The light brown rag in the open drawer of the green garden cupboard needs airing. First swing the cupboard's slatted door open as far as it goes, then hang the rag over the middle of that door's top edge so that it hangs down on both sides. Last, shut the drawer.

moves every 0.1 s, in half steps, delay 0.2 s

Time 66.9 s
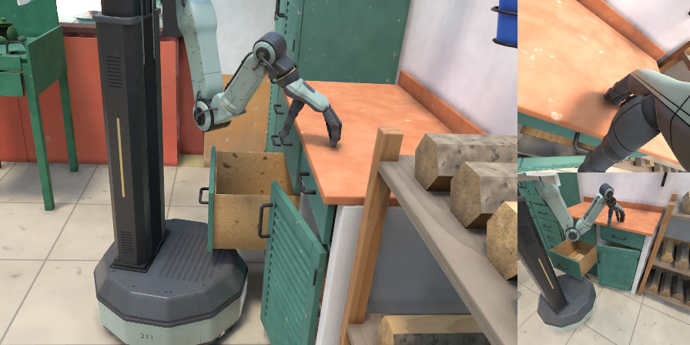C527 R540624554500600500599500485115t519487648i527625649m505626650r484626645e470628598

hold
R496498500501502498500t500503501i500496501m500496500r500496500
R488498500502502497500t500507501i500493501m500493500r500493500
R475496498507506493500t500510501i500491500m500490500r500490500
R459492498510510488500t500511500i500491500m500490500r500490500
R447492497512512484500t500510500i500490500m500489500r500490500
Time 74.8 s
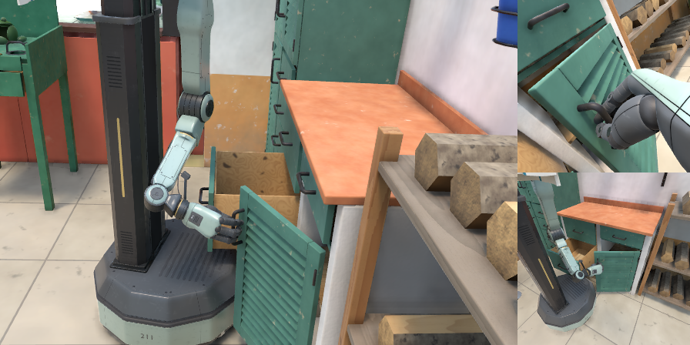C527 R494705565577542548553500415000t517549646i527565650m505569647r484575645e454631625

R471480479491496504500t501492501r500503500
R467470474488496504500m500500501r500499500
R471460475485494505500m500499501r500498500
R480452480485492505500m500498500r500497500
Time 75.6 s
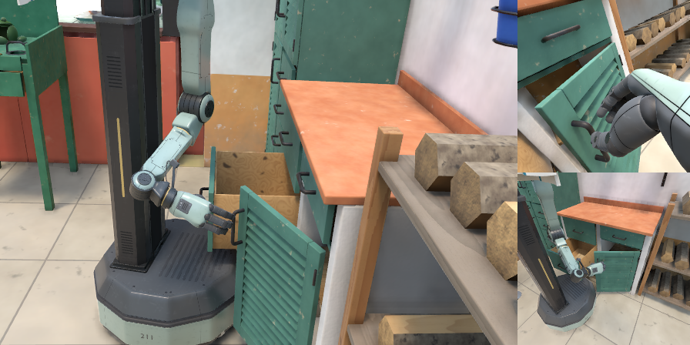C527 R485693558571554545559489420027t519533649i527579650m505580650r483581645e455631625

R527438522480486502500
R527444524481488500500
R531450526482488498500
R533456530483488501500
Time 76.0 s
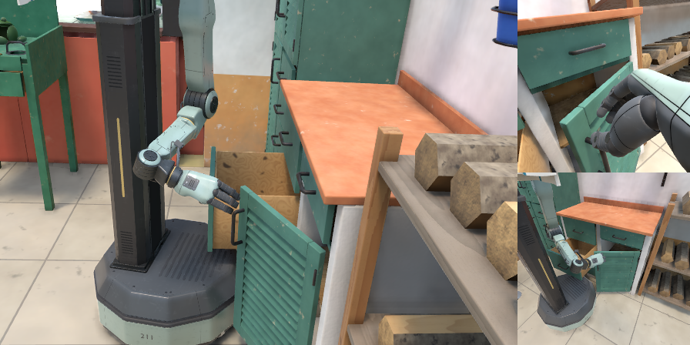C527 R488678561565564542567478429027t519533649i527579650m505580650r484580645e458630634

R537462535483488501500
R539468536483486501500
R539480539483486501500
R539490539483488501500
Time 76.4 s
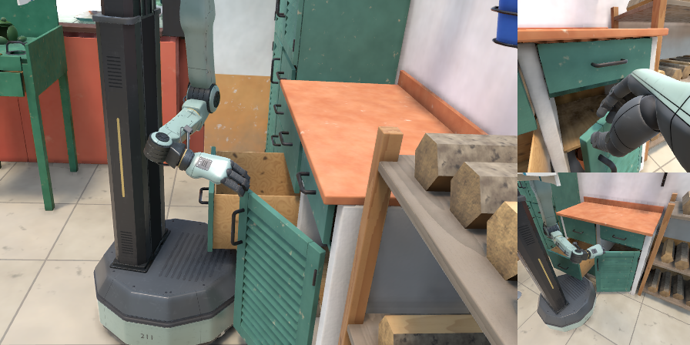C527 R495669568560570538574470439027t519533649i527579650m505580650r484580645e458629643

R536502540485488502500
R535512539483486504500
R530524535483488504500
R524532529485488505500
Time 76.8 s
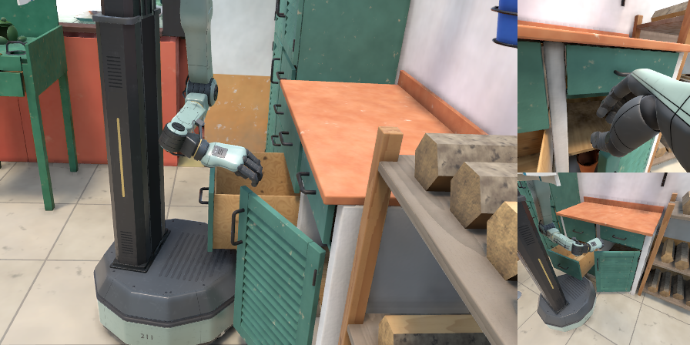C527 R503667576554577534580465452027t519533649i527579650m505580650r484580645e456626652

R515538521488490504500
R507540511488492504500
R497544501487492509500
R486546489486492510500
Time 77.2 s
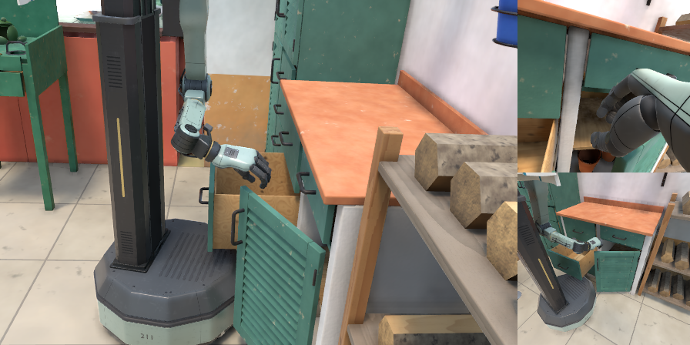C527 R508673582548582530586463464027t519533649i527579650m505580650r484580645e451625656

R470536469485494509500
R455520452485496509500
R439506443486498510500
R427496435486502510500
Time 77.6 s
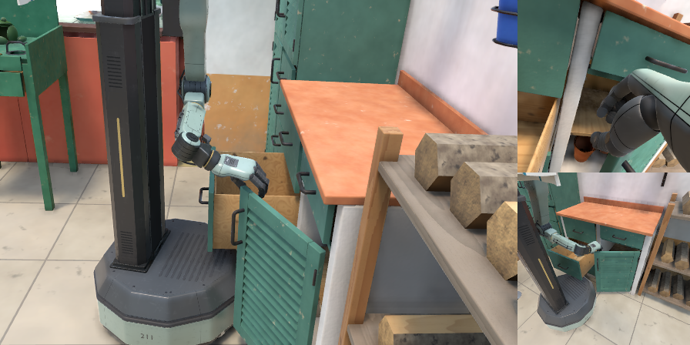C527 R505683579542588524590465472027t519533649i527579650m505580650r484580645e452626653

R423492430487504509500
R428492426489504510500
R437494424491504511500
R445496422494504510500
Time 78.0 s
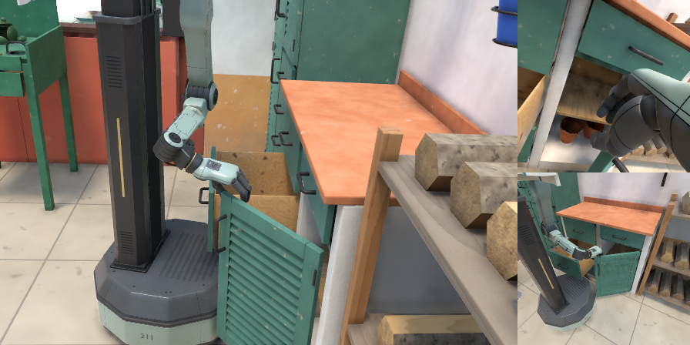C527 R490683566536592514591468475028t520533649i527579650m505580650r484581645e457629643

R455498429495504508500
R464500434496502507500
R467500432497502505500
R467500425496504507500
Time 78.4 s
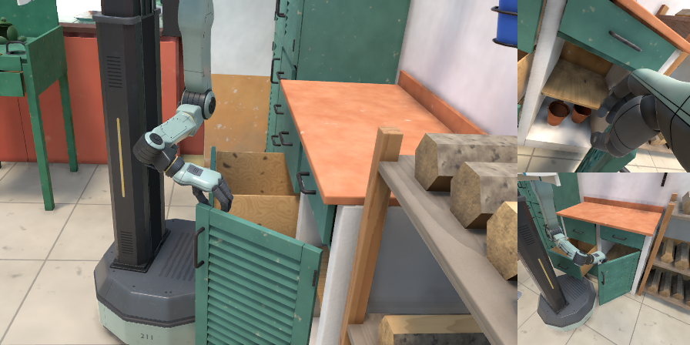C527 R477683549531595508592472474027t519533649i527579650m505580650r484580645e455631629

R467500418496506507500
R469498414496506507500
R474498417497504505500
R480500423495504504500
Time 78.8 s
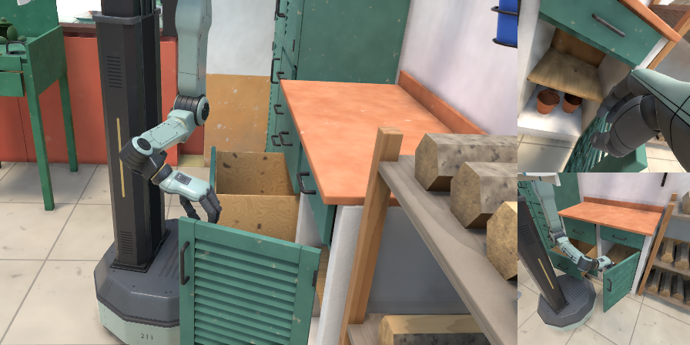C527 R470683532527596504593475473027t519533649i527579650m505580650r484580645e451631615

R484500424495504504500
R488498426497504505500
R490498430497504505500
R495500437495504504500
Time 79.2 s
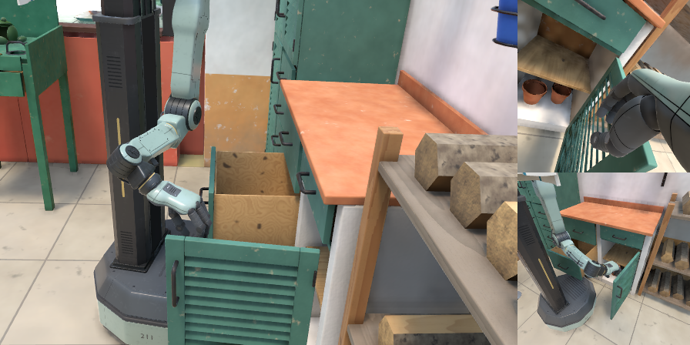C527 R465683515524597502593477471027t519533649i527579650m505580650r484580645e446630600

R498500440495504504500
R498498440495504504500
R498498440496504502500
R500498443498504503500
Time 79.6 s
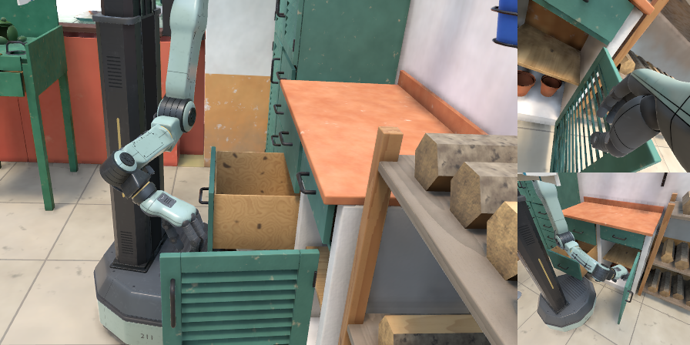C527 R464683500521598499593480469027t519533649i527579650m505580650r484580645e444626588

R502498456498502503500
R499498471
R499500487497502501500
hold
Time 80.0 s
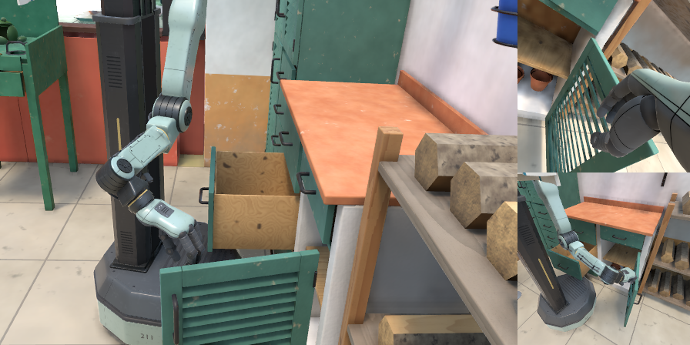C527 R464683488519598497593481467027t519533649i527579650m505580650r484580645e442622578

hold
hold
R502500511502498501500
R504500524502494504500
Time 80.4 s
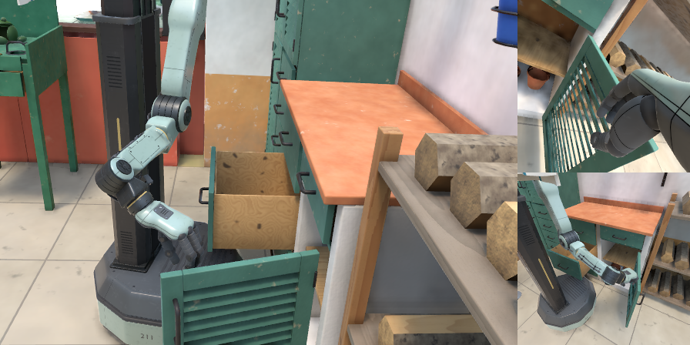C527 R464683486519598496592481466027t519533649i527579650m505580650r484580645e442622577

R510500544501488506500
R517500563503482507500
R530502580506478509500
R538502590508474510500
